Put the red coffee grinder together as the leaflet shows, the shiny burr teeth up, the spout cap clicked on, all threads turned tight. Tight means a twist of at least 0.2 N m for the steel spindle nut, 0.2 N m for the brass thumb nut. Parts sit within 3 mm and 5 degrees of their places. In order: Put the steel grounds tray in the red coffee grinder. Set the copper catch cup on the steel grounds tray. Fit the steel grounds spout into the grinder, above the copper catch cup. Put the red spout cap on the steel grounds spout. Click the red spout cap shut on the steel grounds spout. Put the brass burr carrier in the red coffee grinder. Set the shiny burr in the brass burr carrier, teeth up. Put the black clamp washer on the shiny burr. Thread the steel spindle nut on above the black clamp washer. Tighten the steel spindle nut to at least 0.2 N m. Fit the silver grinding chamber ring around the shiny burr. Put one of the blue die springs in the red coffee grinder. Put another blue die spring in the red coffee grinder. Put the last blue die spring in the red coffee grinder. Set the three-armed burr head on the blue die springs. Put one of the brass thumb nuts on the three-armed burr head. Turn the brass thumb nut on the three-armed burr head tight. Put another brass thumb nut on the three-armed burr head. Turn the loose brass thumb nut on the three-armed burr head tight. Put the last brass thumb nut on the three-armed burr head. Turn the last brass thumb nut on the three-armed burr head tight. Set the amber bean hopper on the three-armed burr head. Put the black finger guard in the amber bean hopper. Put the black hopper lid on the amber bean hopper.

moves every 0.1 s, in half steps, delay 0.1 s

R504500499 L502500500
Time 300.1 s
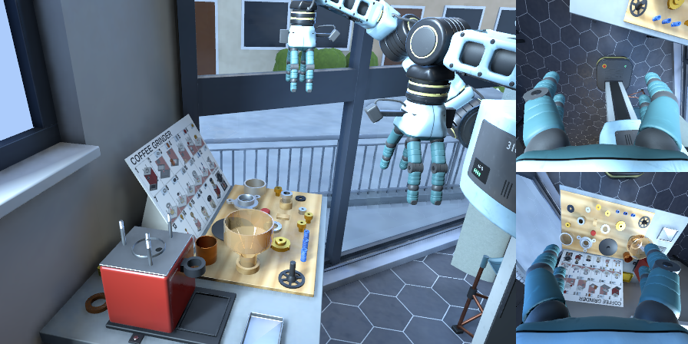C524 R528544490500600500502500400112t519434631i519566631m481566631r481434631e597517508 L567565396500600500498500600112t519566631i519434631m481434631r481566631e611524334

R504496499 L502496500
R502486500e497490496 L502486500e498488500
R502472502e496476499 L502472502e498472500
R502458502e498458498 L504456501e498456500
R504446501e497452496 L504444501e498448502
R504432499e493450487 L504432499e499444504
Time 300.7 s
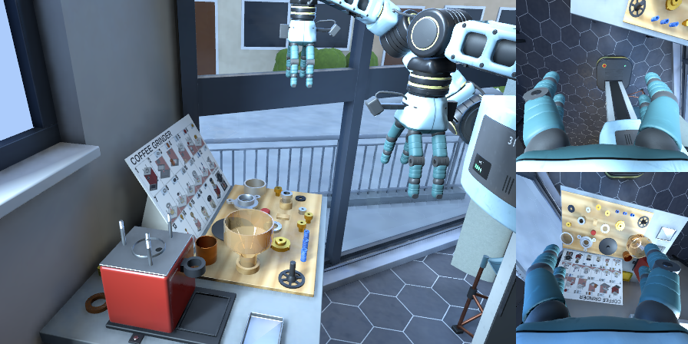C524 R528541489500600500502500400112t519434631i519566631m481566631r481434631e597514508 L567563395500600500498500600112t519566631i519434631m481434631r481566631e611520334

R504434499e494450489 L502436500e499444504
R502440500e495450493 L502442500e498446502
R502446500e498448498 L500446500e498446502
R502444502e495448497 L502442502e498446502
R504446501e498448498 L502446502e498446500
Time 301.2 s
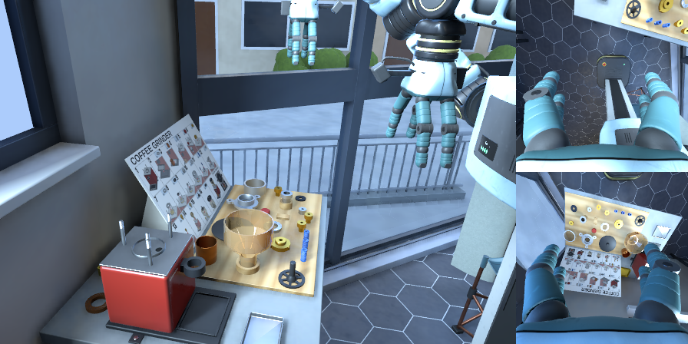C524 R528528489500600500502500400112t519434631i519566631m481566631r481434631e596502506 L567550395500600500498500600112t519566631i519434631m481434631r481566631e611508334

R504446501e498448498 L504446501e498448500
R504446501e498448498 L502446500e498446500
R504444499e495448497 L502444500e498446502
R504444499e495450497 L502444500e498446502
R502448500e497450496 L502446500e498448500
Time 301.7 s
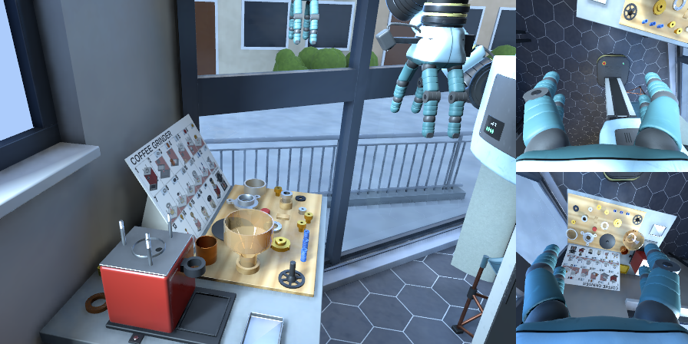C524 R528515490500600500502500400112t519434631i519566631m481566631r481434631e596491507 L567537396500600500498500600112t519566631i519434631m481434631r481566631e611497334

R502448502e498450498 L502448500e498448500
R504452501e498448500 L502452502e498448500
R504458501e501448506 L502458502e498450498
R504472501e501462506 L504470501e498464498
hold
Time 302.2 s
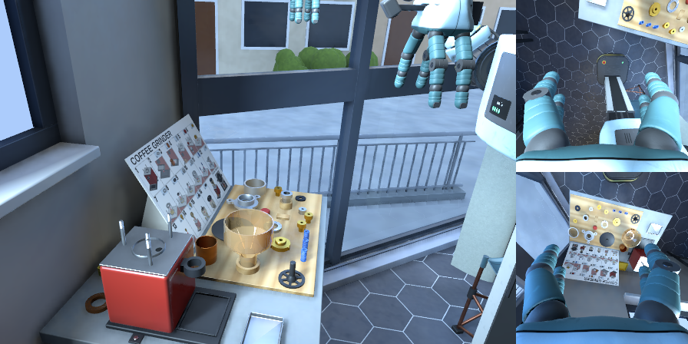C524 R528505490500600500502500400112t519434631i519566631m481566631r481434631e596479507 L567526396500600500498500600112t519566631i519434631m481434631r481566631e611486334

hold
hold
hold
R504498499 L502498500 B503502501
B510507503
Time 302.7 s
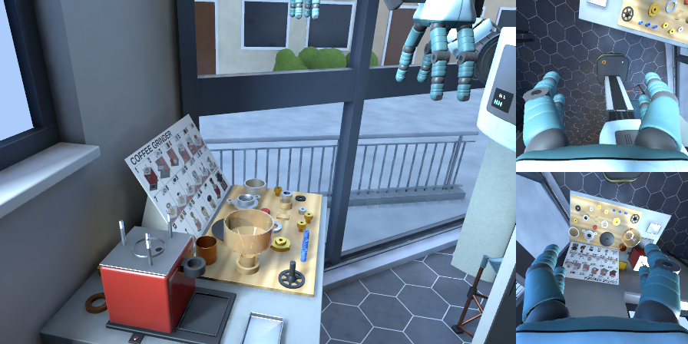C524 R527503490500600500502500400112t519434631i519566631m481566631r481434631e597477508 L567525396500600500498500600112t519566631i519434631m481434631r481566631e611483334

R502498498 B518512506
B526518508
B534523510
B540528512
B545531515
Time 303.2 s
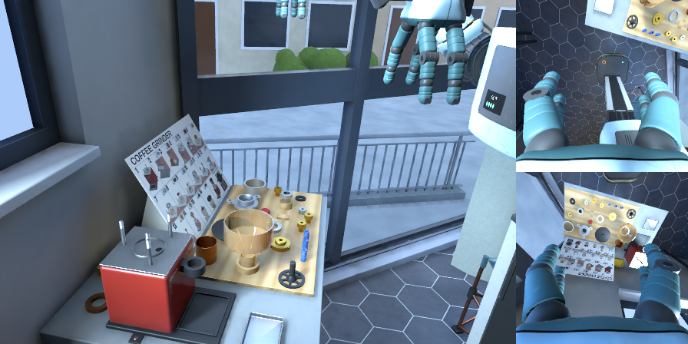C524 R516503480500600500504500400112t519434631i519566631m481566631r481434631e584477498 L558525386500600500496500600112t519566631i519434631m481434631r481566631e603483325

B549534516
B552536516
B553537516
B553537517
B552536517
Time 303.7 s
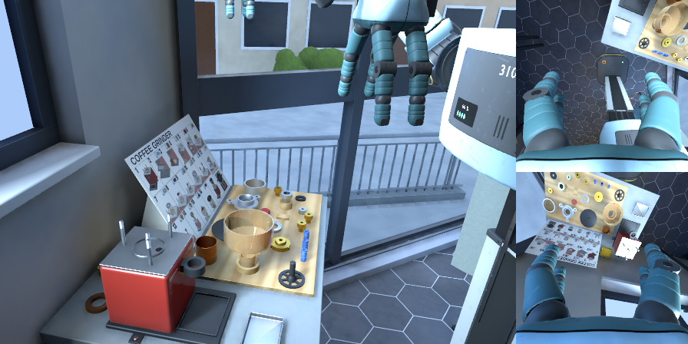C524 R488503452500600500510500400112t519434631i519566631m481566631r481434631e556477475 L535525361500600500490500599112t519566631i519434631m481434631r481566631e584483303

B549534516
B545531514
B540528512
B534523511
B527518509
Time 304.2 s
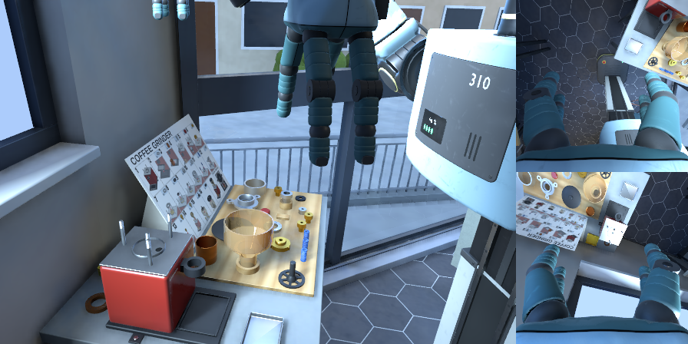C524 R465503425500600500515500401112t519434631i519566631m481566631r481434631e529476451 L516525337500600500485500599112t519566631i519434631m481434631r481566631e567483281

B519513506
B511508503
hold
hold
hold
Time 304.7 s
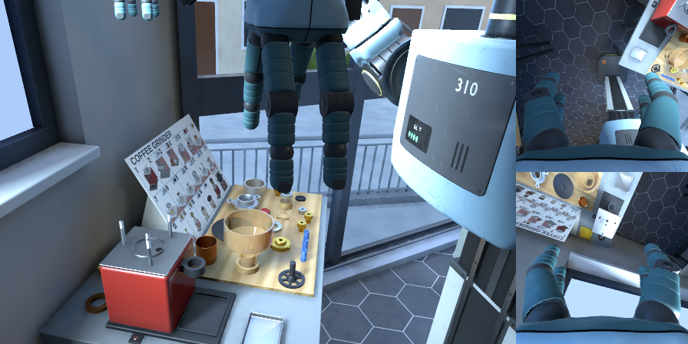C524 R454503413500600500517500402112t519434631i519566631m481566631r481434631e520476442 L508525326500600501482500598112t519566631i519434631m481434631r481566631e561483272

hold
hold
hold
hold
hold
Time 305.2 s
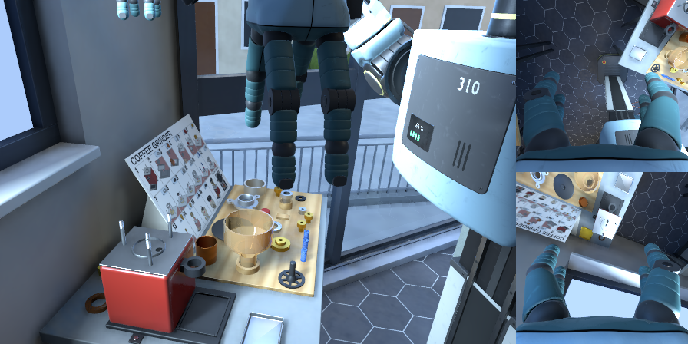C524 R454503413500600500517500402112t519434631i519566631m481566631r481434631e520477442 L508525327500600500482500598112t519566631i519434631m481434631r481566631e561483273

hold
hold
hold
hold
R517530495t500504500i500496500m500496500r500504500e504500532
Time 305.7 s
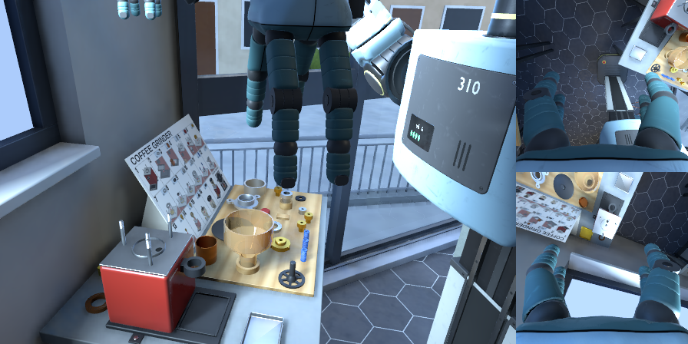C524 R455503414500600500517500402112t519434631i519566631m481566631r481434631e520477442 L508525327500600500482500598112t519566631i519434631m481434631r481566631e561483273

R535560489t500512500i500488500m500488500r500512500e512502563
R552592484t500512500e513510587
R557608481t500511500i500489500m500489500r500511500e512518583
R561620478t500511500i500490500m500490500r500511500e503528575
R559626476t500511500i500489500m500489500r500511500e496536564
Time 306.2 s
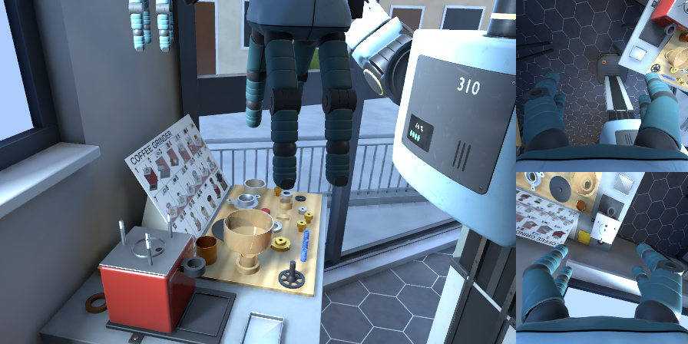C524 R461516411500600501517501401091t519447631i519554632m481554632r481446632e522477454 L508525327500600500482500598112t519566631i519434631m481434631r481566631e561483273

R559626476t500511500i500489500m500489500r500510500e489544557
R559626476498498498500t500511500i500490500m500490500r500510500e485548546
R559624476500488500500t500511500i500489500m500489500r500511500
R560624476502478500500t500512500i500489500m500489500r500511500
R560624476504466499500t500512499i500489499m500489499r500511499
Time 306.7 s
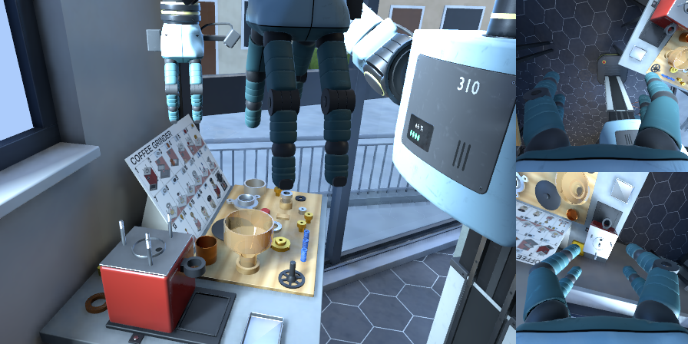C524 R471541407500600501518501402061t519463632i519540632m481540632r481460632e521486466 L508525327500600500482500598112t519566631i519434631m481434631r481566631e561483273

R560624476504460499500t500513499i500488499m500488499r500512499
R560624474504456501500t500513500i500487500m500487500r500513500
R560624474502454502500t500505500i500488500m500488500r500512500
R560624474502454502500t500505500i500490500m500490500r500510500
R562622474502454502500t500505498i500494498m500494498r500506498e460548475
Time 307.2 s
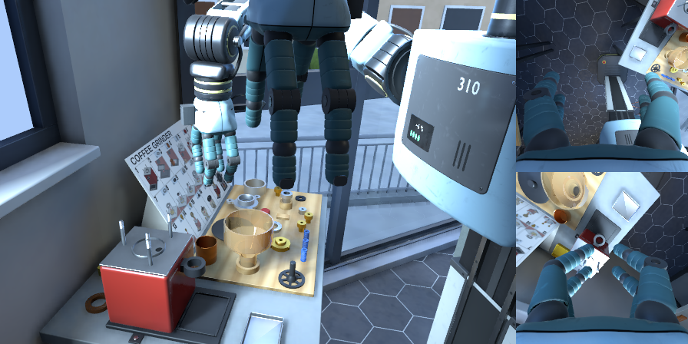C524 R485570401498600504545505411022t519483631i519521631m481521631r481479631e516492465 L508525327500600500482500598112t519566631i519434631m481434631r481566631e561483273

R562622474503454504500t500516494i500481491m500481491r500519491e459548465
R562622474503454504500t500504499i500492498m500492498r500508498e455566466
R560622474503454504500t500509497i500482493m500482493r500518493e455570458
R560624474503454504500t500492503i500507504m500507504r500493504e457586458
R560624474503454506500t500493503m500508504r500492504e462590450
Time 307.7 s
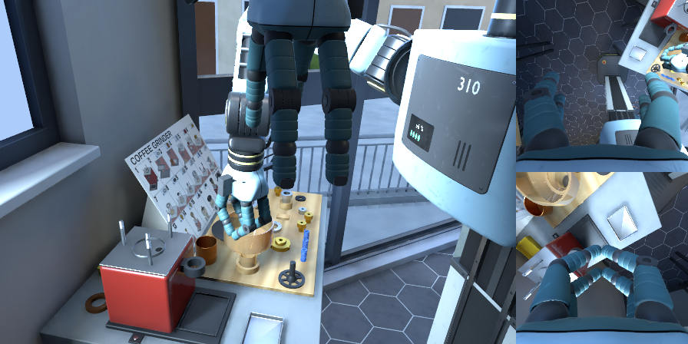C524 R497596395495600506572508431000t519492628i519506627m481506627r481494627e507503458 L508525327500600500482500598112t519566631i519434631m481434631r481566631e561483273

R560624474501454506500e468602451
R560624474501454506500e475610456
R560624474501456506500e486622458
R556622475499456506500e497624464
R552616475499458506500e506618470
